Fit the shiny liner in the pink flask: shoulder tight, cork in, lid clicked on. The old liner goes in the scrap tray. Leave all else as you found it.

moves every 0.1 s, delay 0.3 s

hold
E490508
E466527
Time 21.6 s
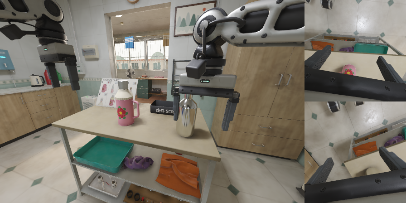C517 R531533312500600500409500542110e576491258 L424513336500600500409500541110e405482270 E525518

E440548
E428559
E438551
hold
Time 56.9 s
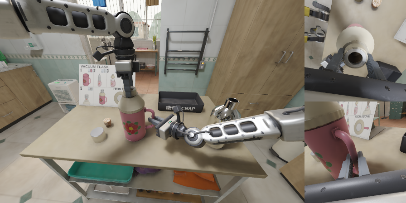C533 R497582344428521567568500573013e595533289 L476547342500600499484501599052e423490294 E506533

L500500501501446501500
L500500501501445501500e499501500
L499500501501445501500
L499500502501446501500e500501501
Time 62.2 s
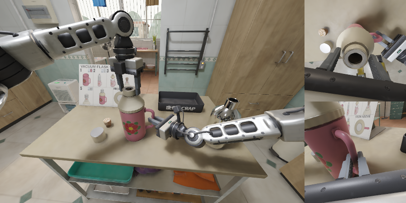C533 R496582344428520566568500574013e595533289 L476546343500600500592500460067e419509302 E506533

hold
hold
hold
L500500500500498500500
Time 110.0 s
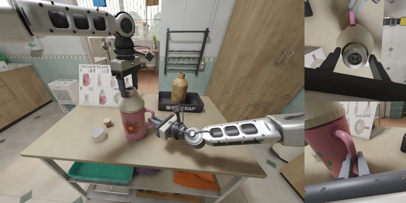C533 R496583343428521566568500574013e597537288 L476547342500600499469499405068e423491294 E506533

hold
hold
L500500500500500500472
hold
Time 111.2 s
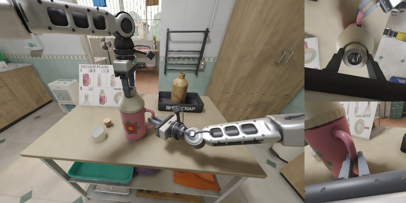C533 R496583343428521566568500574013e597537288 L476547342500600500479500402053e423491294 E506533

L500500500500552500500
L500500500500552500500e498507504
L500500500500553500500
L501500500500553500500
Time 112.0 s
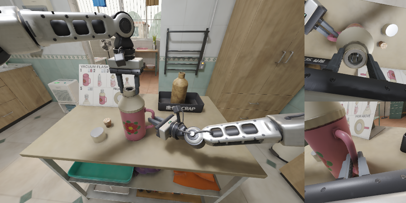C533 R496582344428521566568500573013e597537288 L476547342500600500403500525053e420499298 E506533

L501500500500552500500
L501500500500553500500
L501500500500553500500e500506503
L501500499500552500500
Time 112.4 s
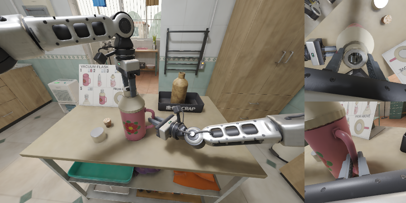C533 R497582343428521566568501573013e597537288 L476547343500600500450500587053e419502299 E506533

L501500499500553500500
L501500499500553500500e500504502
L501500499500553500500
L501500499500553500500
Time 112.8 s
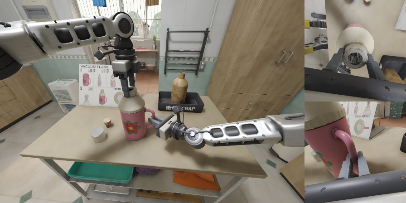C533 R497582343428521566568500573013e597537288 L476547343500600500527500596053e419505300 E506533

L501500499500549500500e501504502
L501500499500544500500
L501500499500539500500
L501500498500534500500
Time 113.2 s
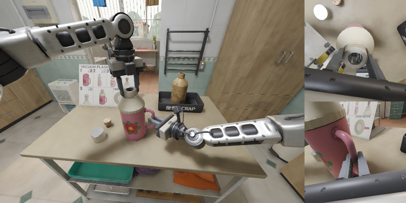C533 R496583343428521566568500574013e597538287 L476547343500600500588500547053e418508301 E506533

L501501498499524500500
L500501499499512500500
hold
hold
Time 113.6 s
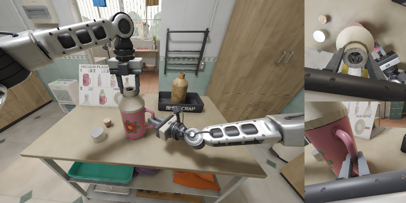C533 R496582343428521566568500574013e597537288 L476547343500600501600500492053e419510302 E506533

L501500499500502500520
hold
hold
hold
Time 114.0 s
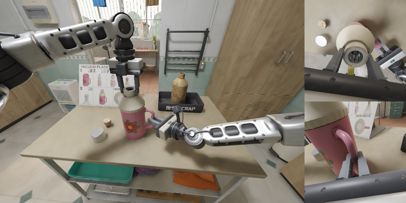C533 R496583343428521566568500574013e597537288 L476547343500600500599500483052e419510302 E506533

L500498500
L499485500e502490497
L496472501
L481475505500499500500e495485492
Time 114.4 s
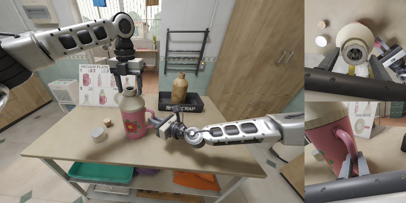C533 R496583343428522566568500574013e597537288 L476547343500600500598500482072e419510302 E506533

L465486510500497500500e483489488
L455497513500497500500e477498489
L453505514500497500500e476506491
L455514513500496500500e477511492
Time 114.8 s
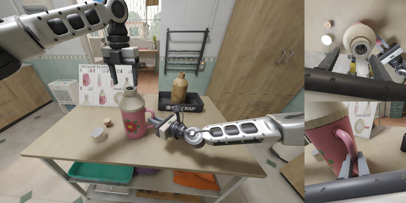C533 R496582344428522566568500574013e596537288 L470538344500600500599500483072e419505300 E506533

L458521512500496500488e478513492
L465530510
L472538508500499500500
L480545506
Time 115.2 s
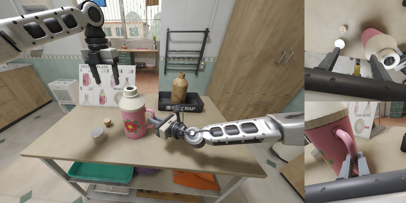C533 R496582344428522566568500574013e597536288 L450541350500600500599500488072e408506296 E506533

L487547504
L492548503e491517497
L495549502e494517499
L496548501e495517499
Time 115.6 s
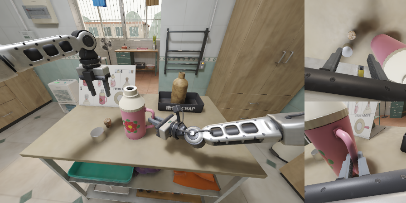C533 R496582343428522566568500574013e597537288 L440556352501600500599499490060e401515293 E506533

L496546500
L497537501
L498528501
L499515501
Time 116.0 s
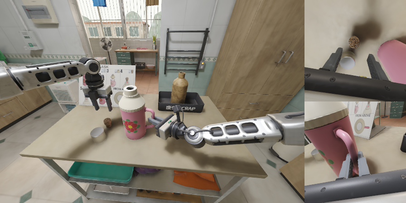C533 R496582343428522566568500574013e597536288 L436580353501600500599499490060e398522293 E506533

L500504500
hold
hold
L500510500
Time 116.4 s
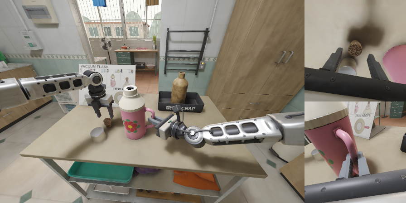C533 R496582343428522566568500574013e597536288 L436591354501600500599499490060e397528293 E506533

L500521500
L499523500
L500519500
L500511500
hold
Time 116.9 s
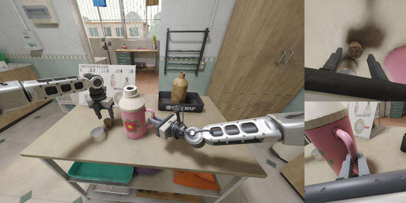C533 R496582344428522566568500574013e597536288 L436594354501600500599499490060e397530293 E506533

hold
L500500500500500500465
hold
hold
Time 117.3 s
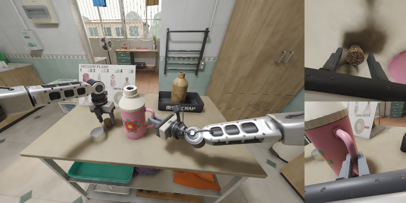C533 R496582343428522566568500574013e597536288 L435600354501600500599499490060e398532293 E506533

hold
L501497500
L501482500
L500465500e499483499
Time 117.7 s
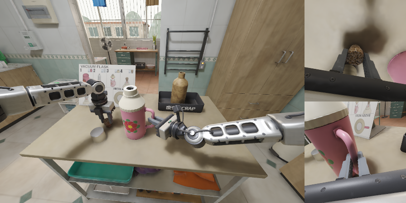C533 R496582343428522566568500574013e597536288 L435600354501600500600499490036e398532293 E506533

L500453499
L501448499
L503446499
L504446499
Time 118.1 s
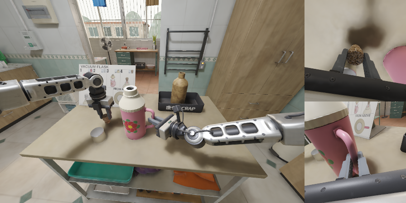C533 R496582343428522566568500574013e597537288 L436593354501600500599499490036e397529293 E506533

L504446499e507476500
L505446499
L507447499
L511449498
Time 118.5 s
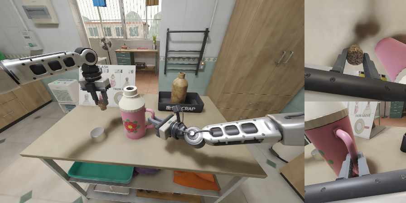C533 R496583344428522566568500574013e597537288 L437566353501600500599499490036e398520292 E506533

L520452495
L529458493e523476505
L539469491
L546480489e526481505
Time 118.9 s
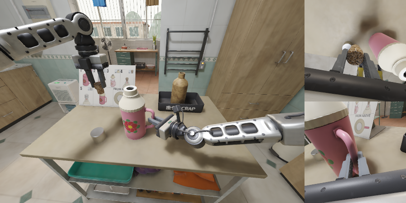C533 R496583344428522566568500574013e597537288 L441543352501600500599499490036e403510294 E506533

L550490488e526482504
L550497488e526488505
L542501490
L531501492
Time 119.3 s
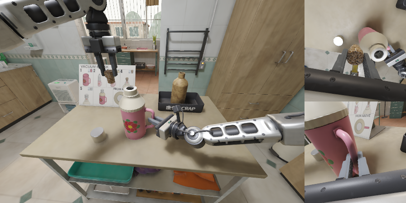C533 R496582344428522566568500574013e597537288 L456531349500600500599500490036e414501296 E506533

L517501496
L506500499
hold
hold
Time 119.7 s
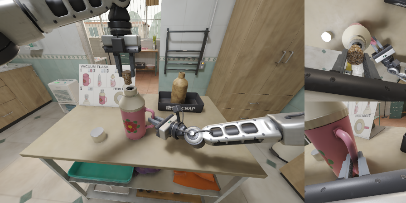C533 R496582344428522566568500574013e597537288 L475530345500600500600500490036e424497299 E506533

L499507500
L499514501
L499515501
L499514500
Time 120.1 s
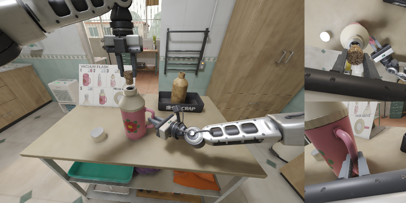C533 R496582344428522566568500574013e597537288 L476530344501600500599499490036e425497299 E506533

L500512500
L500512500e496502500
L500513500
L500512500
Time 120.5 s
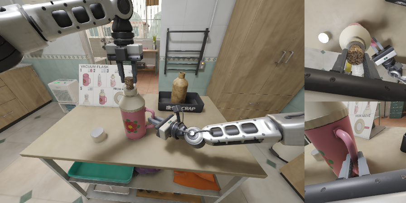C533 R496582344428522566568500574013e597537288 L476537345501600500599499490036e423500300 E506533

L500507500
hold
hold
L500503500500500500523
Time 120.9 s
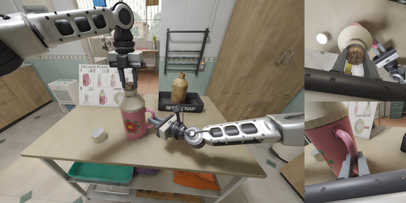C533 R496583344428522566568500574013e597537288 L476542345501600500600499490036e421502300 E506533

hold
L500502500
hold
L499490500
L498473500
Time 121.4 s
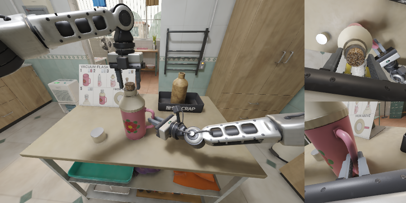C533 R496583344428522566568500574013e597537288 L476543345501600500600499490059e421503300 E506533

L488470496500500500526
L468481491e477493487
L453494489e462500482
L449503487e458508481
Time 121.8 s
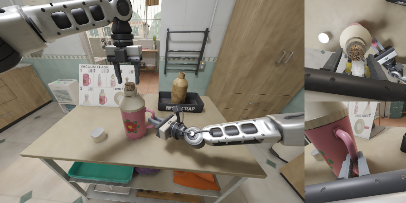C533 R496583343428522566568500574013e597537288 L476537345501600500600499490059e422501300 E506533

L451512487e458514480
L454521488e461517479
L460531490
L468540492
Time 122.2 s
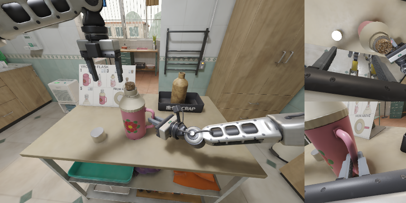C533 R496582343428522566568500574013e597537288 L455534339501600500600499490085e408500292 E506533

L477547495
L484550496
L489552497e487517491
L492553498
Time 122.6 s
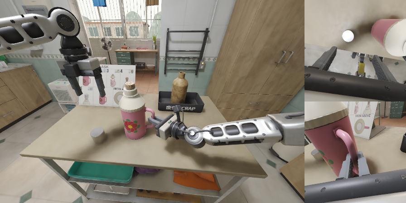C533 R496582343428522566568500574013e597537288 L439549335501600500600499490085e393509284 E506533

L493552498
L493552498
L494546499
L495536499
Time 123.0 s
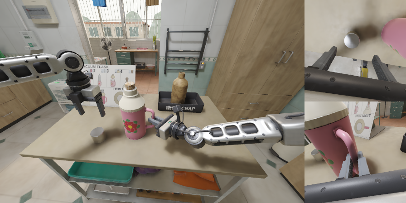C533 R496582343428522566568500574013e597537288 L434572333500600500600500490085e386518280 E506533

L497523499
hold
L500501500
hold
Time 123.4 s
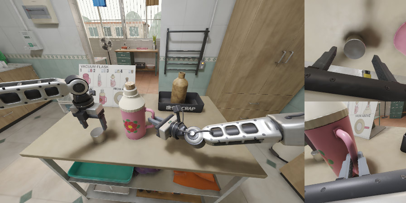C533 R496582343428522566568500574013e597537288 L432591333500600499600500490085e385526279 E506533

hold
L500515500e501502502
L500531500e502505503
L500535500
L500529500
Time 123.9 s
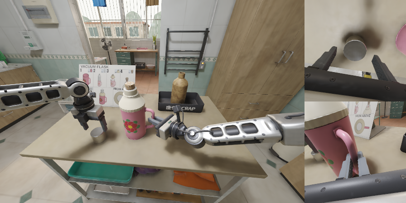C533 R496582343428522566568500574013e597537288 L432592333501600500600499490085e385527279 E506533

L500517500
hold
L500500500501500500500
L500500500501500500460
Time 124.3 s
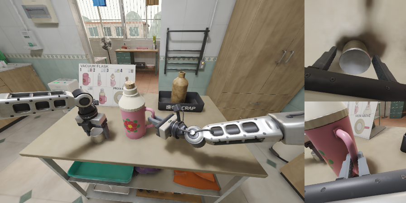C533 R496582343428522566568500574013e597536288 L432604333500600500600500490085e386529281 E506533

hold
hold
hold
L500497500
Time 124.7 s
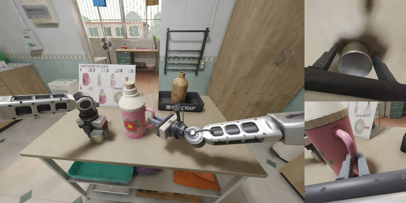C533 R496582344428522566568500574013e597536288 L432606333500600500600500490077e386530281 E506533

L500483500
L500466500
L501455500
L502450500
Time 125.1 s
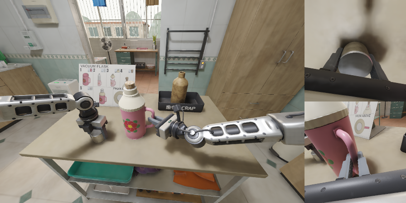C533 R496582343428521566568500574013e597536288 L432605333500600500600500490059e386529281 E506533

L504449501e502482500
L505449501e504480502
L506449501
L506449502
